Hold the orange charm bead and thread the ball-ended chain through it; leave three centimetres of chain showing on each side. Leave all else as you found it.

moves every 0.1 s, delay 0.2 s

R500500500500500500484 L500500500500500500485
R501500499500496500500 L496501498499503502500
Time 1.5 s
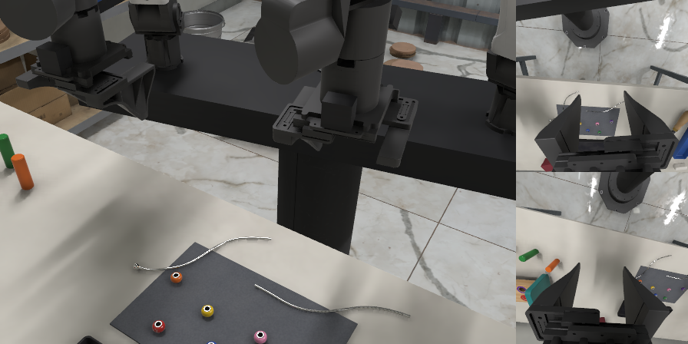C538 R453589395501600500593499462075 L524589371497600499593502462075

R502501497499491499472 L490503496498509504472
R503501492498482498500 L481506491496516508500
R505502489497474497483 L470509488494524512485
R507503487497469497500 L463510485493529515500
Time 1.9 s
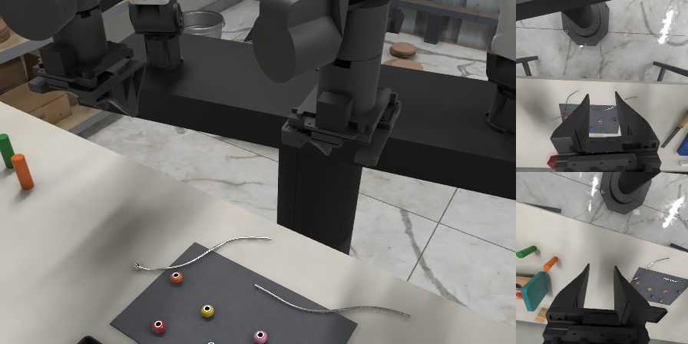C538 R453589394502600499596498474043 L520590369492600497588506452045

R507503487497468496500 L461510484493530516500
R506503486496467496500 L461510484493530517500
R506503486496467496500 L462509485493530516500
R507503486496467496500 L461509486492531516500
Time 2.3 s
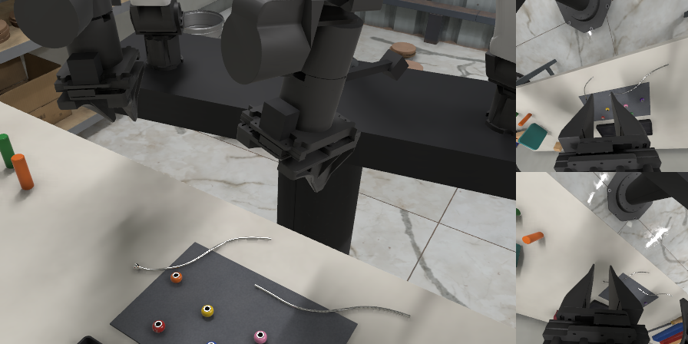C538 R456591389508600496597493522026 L505595362467594496556516419030

R508503486496467496500 L460510486492531516500
R508503487497467496500 L461511487493531516500
R507503487497467496500 L461511488493531516500
R507503487497467496500 L463514488493530516500
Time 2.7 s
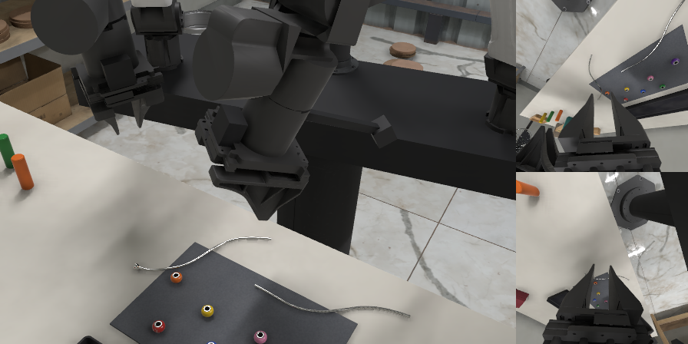C538 R458592384515599497577490563026 L490599357447585505514514402030

R507503488496467496500 L466517487493530516500
R507503488497467496500 L471520487493528515500
R507503489497467496500 L475520488493526513500
R507503488497467496500 L480518491495521511500
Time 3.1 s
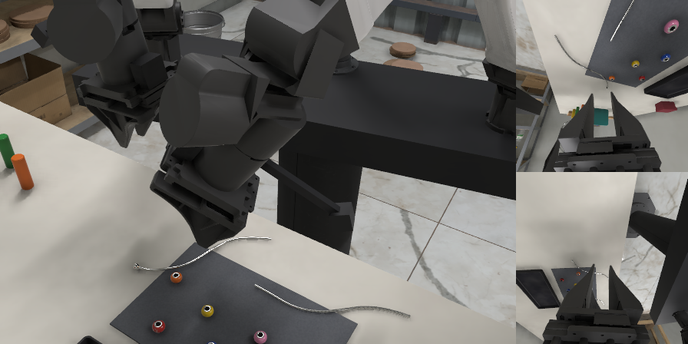C538 R460592380520598500546491588026 L478604353436574519477505403030

R507503489497467496500 L486513494497515508500
R507503489497469496500 L493508498498509504500
R507503490498471497500
R505502492498477498500 L501503498
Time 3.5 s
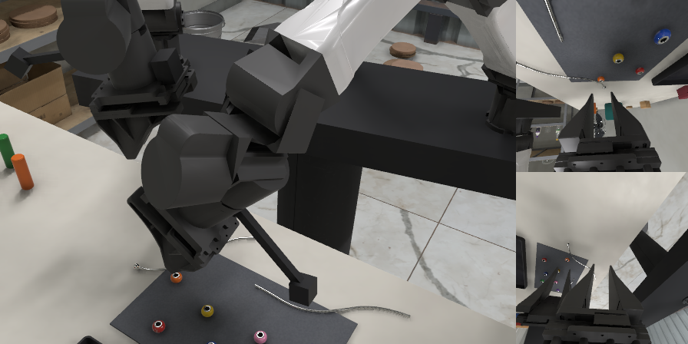C538 R463594375523597505499495600026 L472609351433568530455495411030

R504502494499483498500
R503501497500490498500
hold
hold
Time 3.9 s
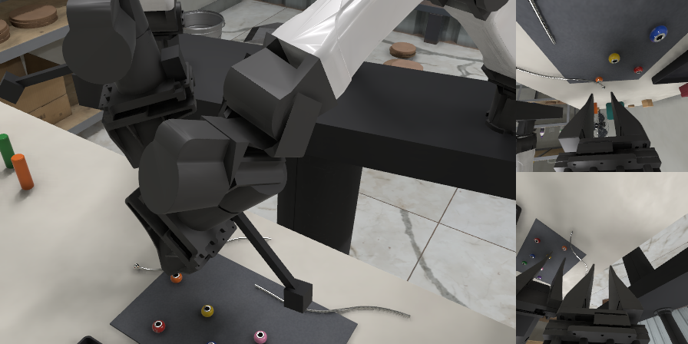C538 R463594372524597509479497598026 L472609350433568530455495411030

L500504500501500500494
L499508502
L498513504501499499500
L500517503501499499500
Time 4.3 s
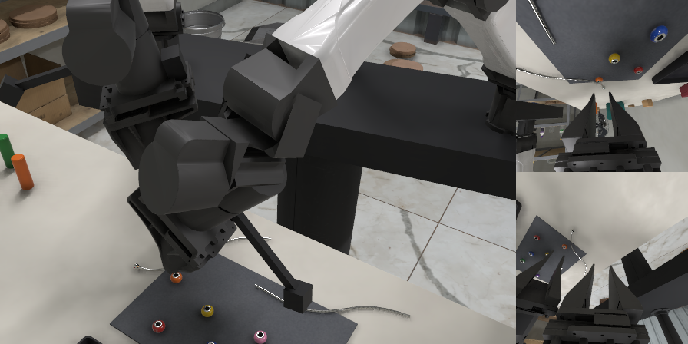C538 R463594372524597508478497598026 L471610351433568530455495411024

L501519503
L500518503
L500516503
L500511502
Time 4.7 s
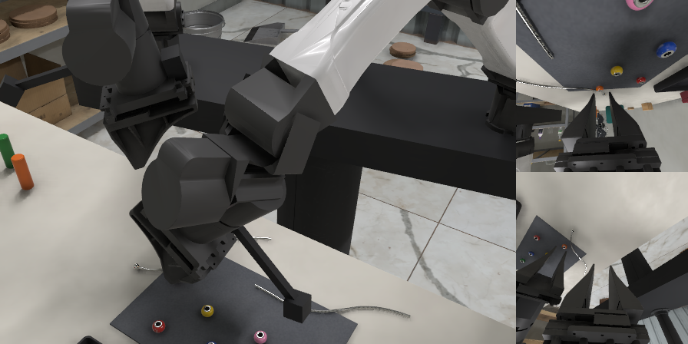C538 R463594372524597508478497598026 L471615351433568530456495410024

hold
hold
L500504502500500499487
hold
hold
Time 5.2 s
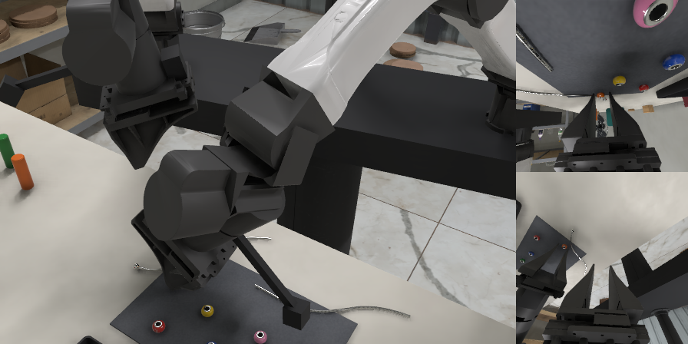C538 R463594372524597508478497598026 L471617352433568530456495411018

L499505499500500500497
hold
L498504501499500500497
hold
hold
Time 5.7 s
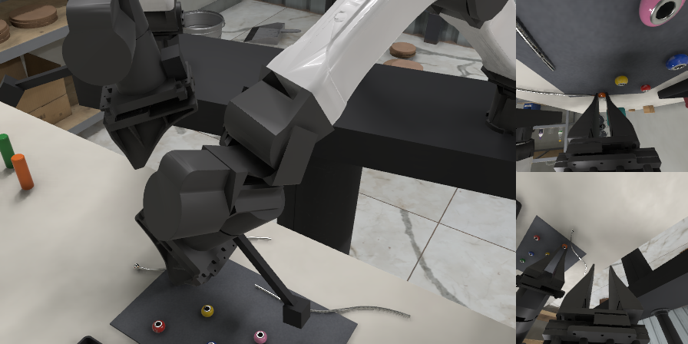C538 R464594372524597508478497598026 L471617352433568530456495411013

hold
L501497500501498501500
L502487500501496502500
L509478504501493504500
L517471504501490506500
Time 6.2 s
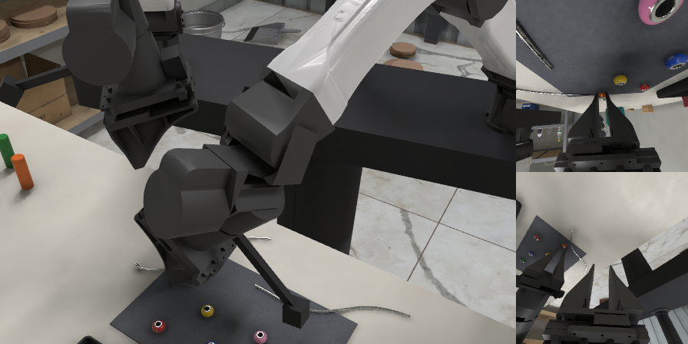C538 R464594372524597508478497598026 L472616352432567529458496409013

L528475506501488507500
R502502499 L535486508501488508500
R508506494500497499500 L542496510502488507500
R514511486500493499500 L543500511502489506500
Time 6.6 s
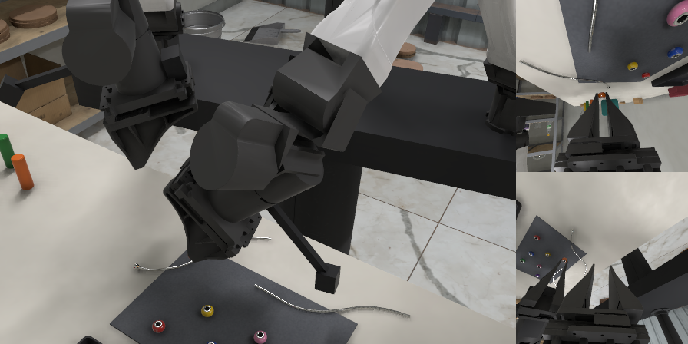C538 R464594372524597508478497598026 L484608355422560518474495404013

R524519475500488499500 L540499510502490506500
R530525467499485498500 L534498510501491506500
R529532468499485498500 L526498507501493505500
R522535476499487498500 L517498505501495504500
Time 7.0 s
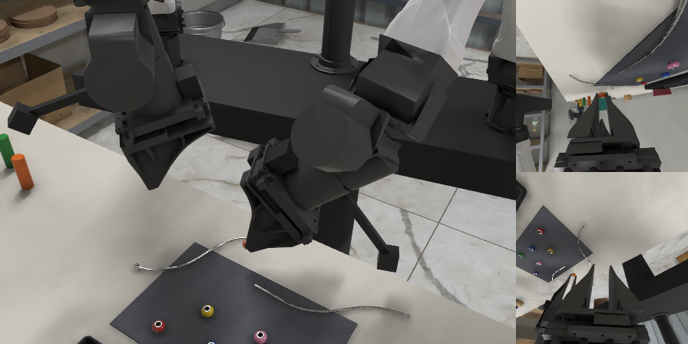C538 R471600363524597511465498594026 L497609358417555510486497401013

R515531484499490498500 L509497502
R509522491499493499500
R506512494500496499500
hold
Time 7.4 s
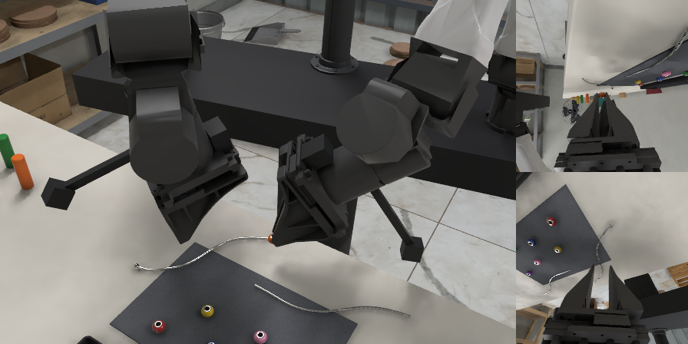C538 R477612356523596513452500588026 L502609359415553507490497401013

hold
hold
R503508499499499499489
R504515498498499499500
R504520499 L500497499
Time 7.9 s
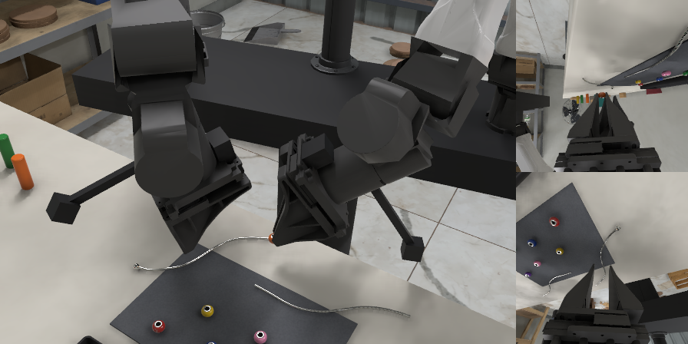C538 R478613355524596512451501587017 L502609360415553507490497401013

R503521500
R502518500
R501514501
hold
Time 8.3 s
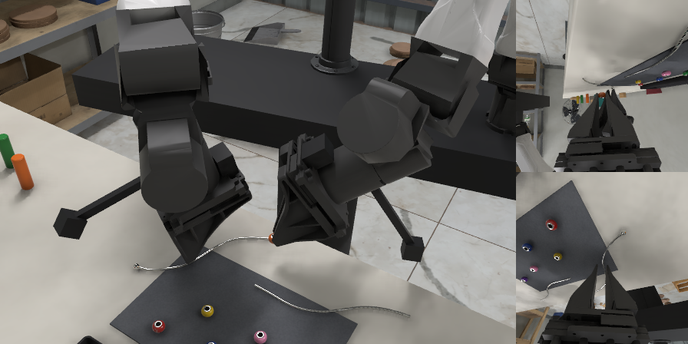C538 R478619354524596511451502587015 L502609359415553507490497401013

hold
R502505502500500500485
hold
R502506499500499499500
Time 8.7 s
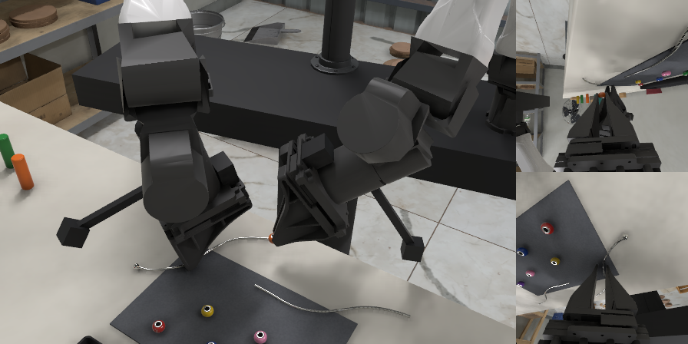C538 R478620355524596511451502587004 L502609360415553507490497401013

hold
hold
hold
R502501498498501497500
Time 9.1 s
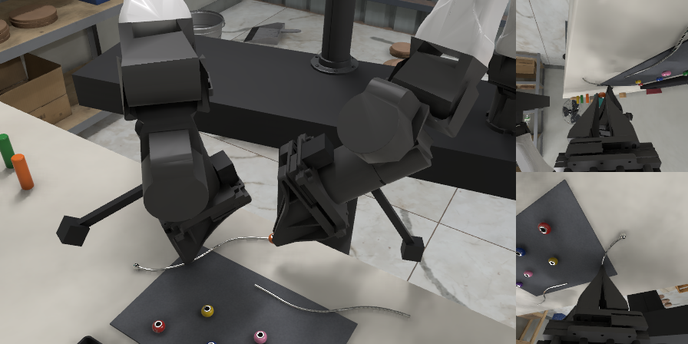C538 R478620355524596512451502587000 L502609360415553507490497401013

R502497499496502494500
R505489499494504490500
R506480499492506488500
R508474498490507486500
R510474499489507486500
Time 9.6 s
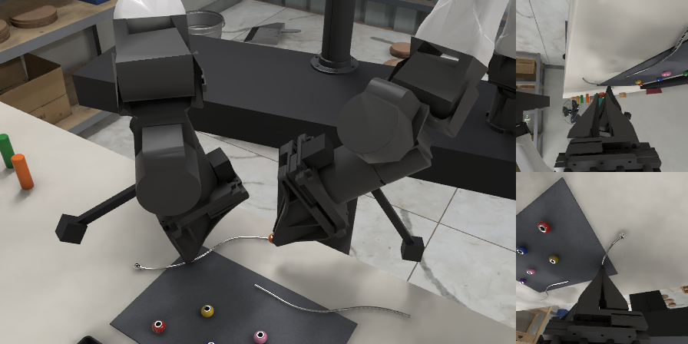C538 R479618355532595506455510589000 L502609359415553507490497401013

R512476499489507486500
R513477501490507487500
R514477501491507487500
R514477502491507487500
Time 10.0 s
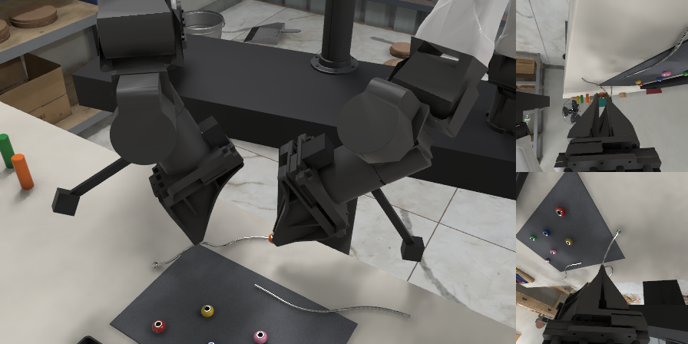C538 R483609355548587489467530590000 L502609360415553507490497401013

R512477501491508486500
R512476501490508486500
R514476500490507486500
R512477500490507487500
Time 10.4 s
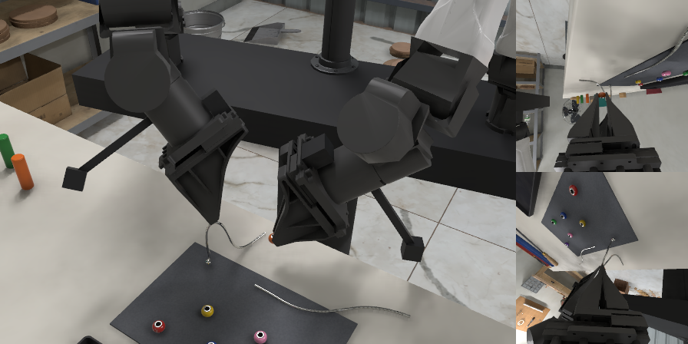C538 R488601355561575474483545588000 L502609359415553507490497401013

R511479501492506488500
R510481502493504490500
R507483502495502494500
R504484501
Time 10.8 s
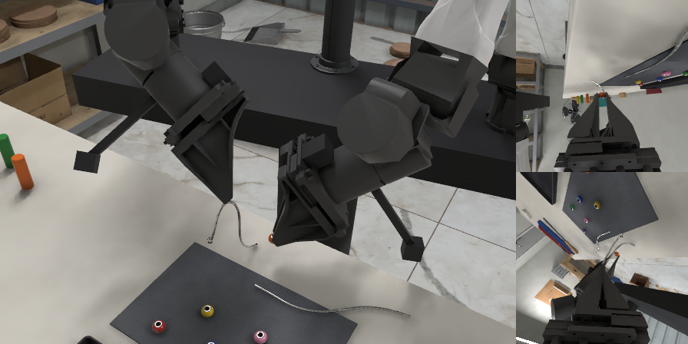C538 R492594355568561460499556583000 L502609360415553507490497401013

R502480500499500499500
R502477500
R503474500
R502475500
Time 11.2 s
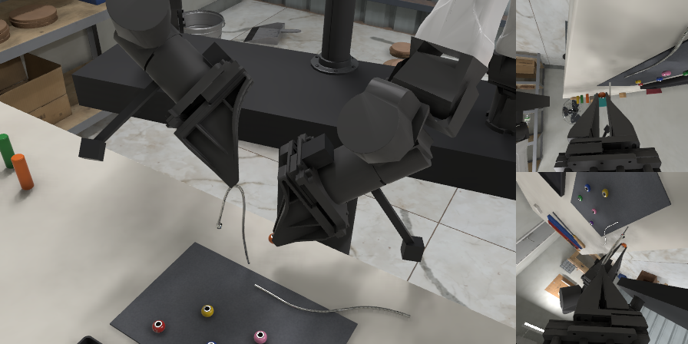C538 R493588356570558457502558581000 L502609360415553507490497401013

R501480500
R501485500
hold
R502494500
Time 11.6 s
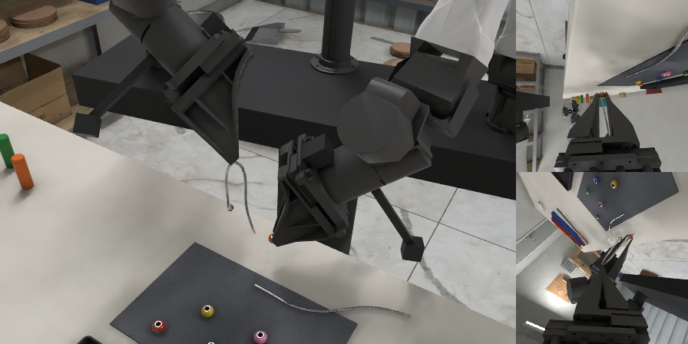C538 R493580356570557457502559581000 L502609360415553507490497401013

hold
hold
hold
hold
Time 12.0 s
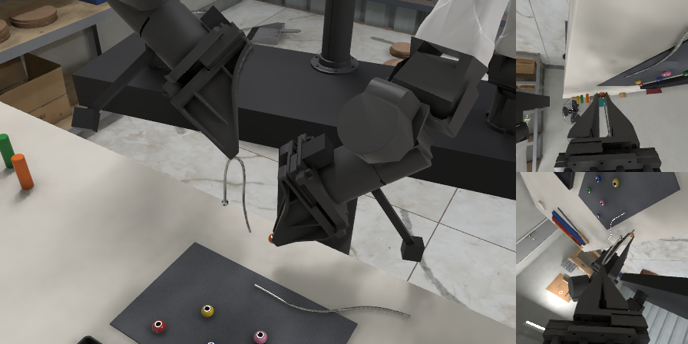C538 R493580356570557457502558581000 L502609360415553507490497401013

hold
hold
hold
hold
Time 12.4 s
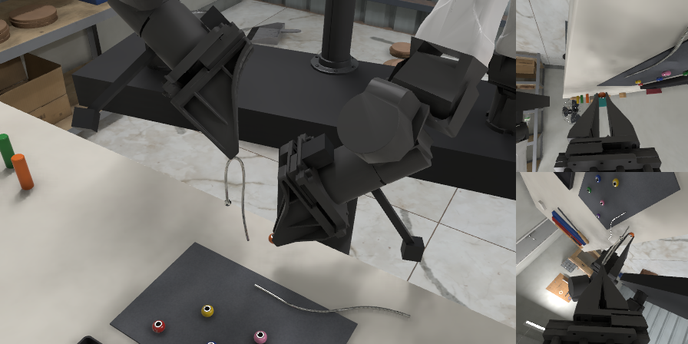C538 R493580356570557457502558581000 L502609360415553507490497401013

hold
hold
hold
hold
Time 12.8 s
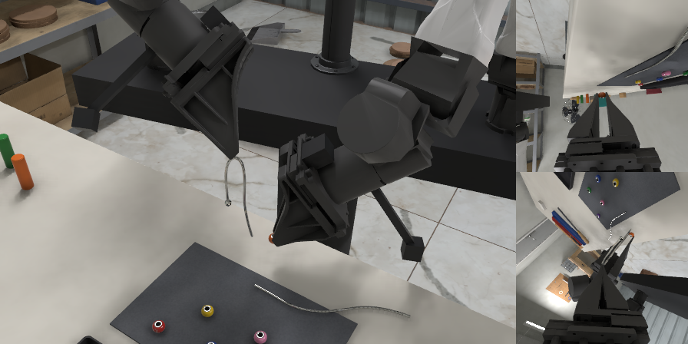C538 R493580356570557457502558581000 L502609360415553507490497401013

hold
hold
hold
hold
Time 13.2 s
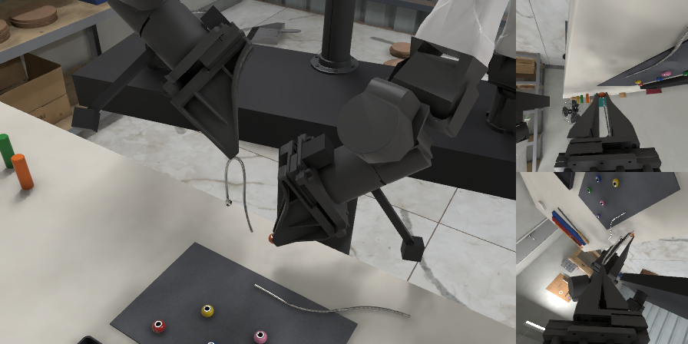C538 R493580356570557457502558581000 L502609360415553507490497401013

hold
hold
hold
hold
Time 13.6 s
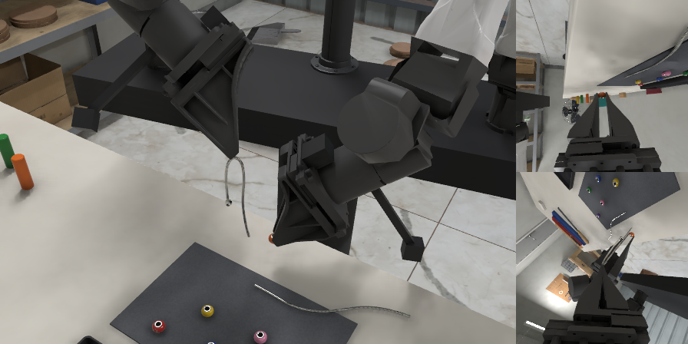C538 R493580356570557457502558581000 L502609360415553507490497401013

hold
hold
hold
hold
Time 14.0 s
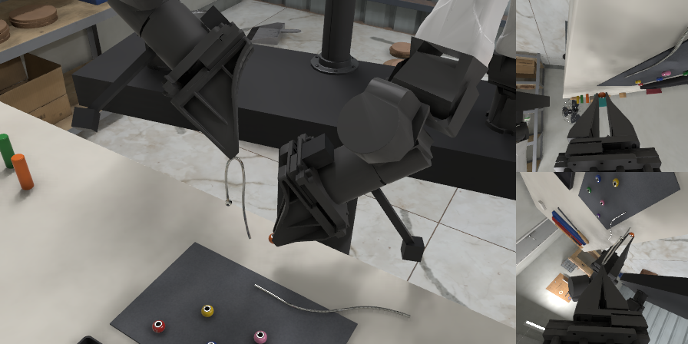C538 R493580356570557457502558581000 L502609360415553507490497401013

hold
hold
hold
hold
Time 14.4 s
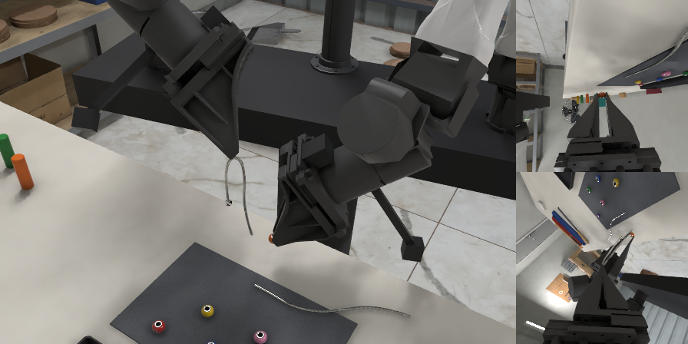C538 R493580356570557457502558581000 L502609360415553507490497401013

hold
hold
hold
hold
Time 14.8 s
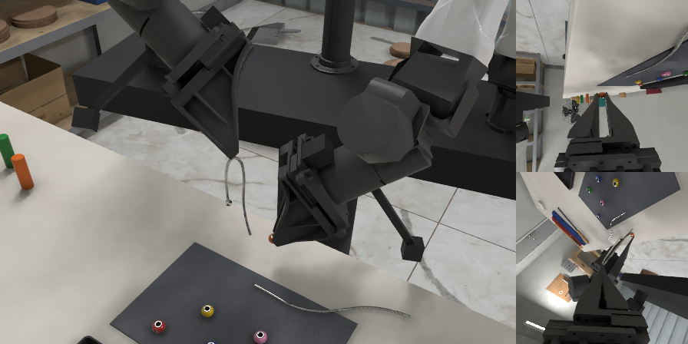C538 R493580356570557457502558581000 L502609360415553507490497401013

hold
hold
hold
hold
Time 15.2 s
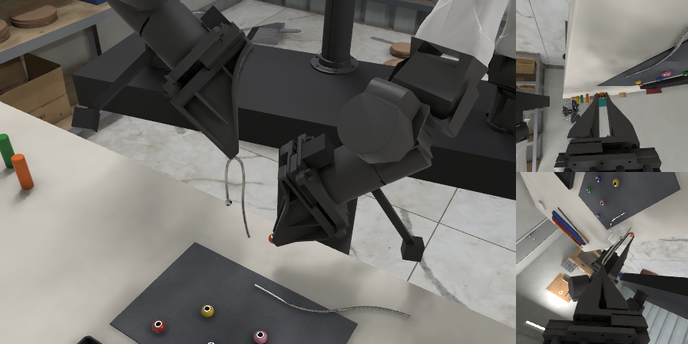C538 R493580356570557457502558581000 L502609360415553507490497401013

hold
hold
hold
hold
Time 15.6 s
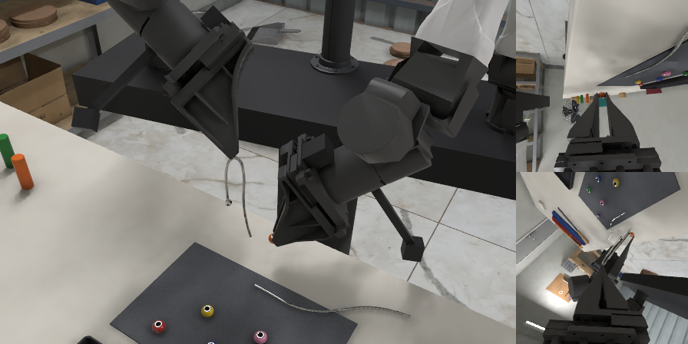C538 R493580356570557457502558581000 L502609360415553507490497401013

hold
hold
hold
hold
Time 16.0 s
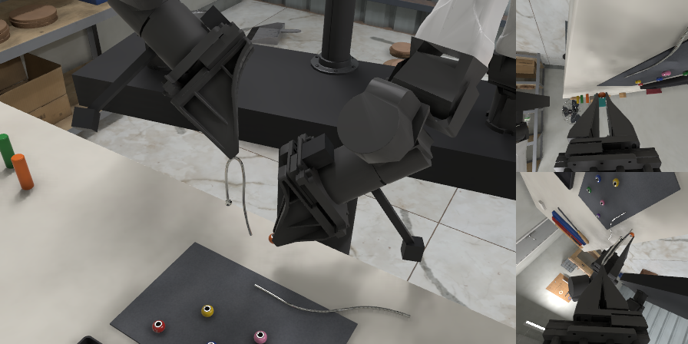C538 R493580356570557457502558581000 L502609360415553507490497400013

hold
hold
hold
hold
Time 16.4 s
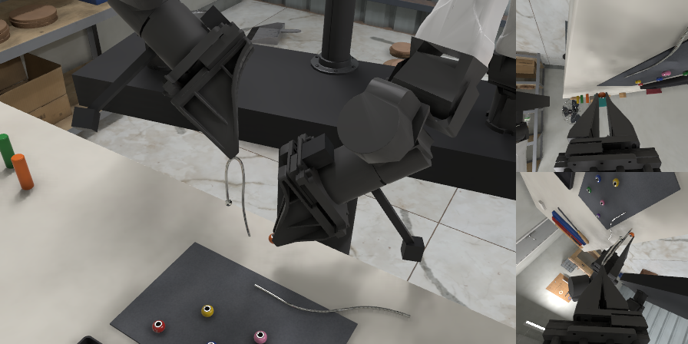C538 R493580356570557457502558581000 L502609360415553507490497400013

hold
hold
hold
hold
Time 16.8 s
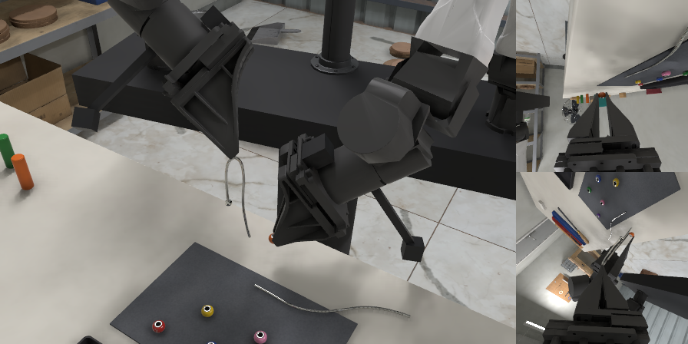C538 R493580356570557457502558581000 L502609360415553507490497400013

hold
hold
hold
hold
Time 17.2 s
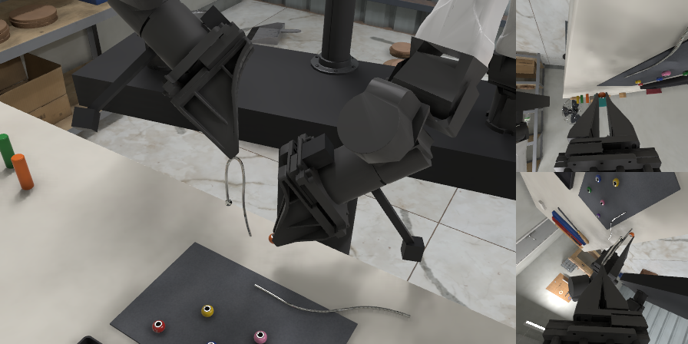C538 R493580356570557457502558581000 L502609360415553507490497400013

hold
hold
hold
hold
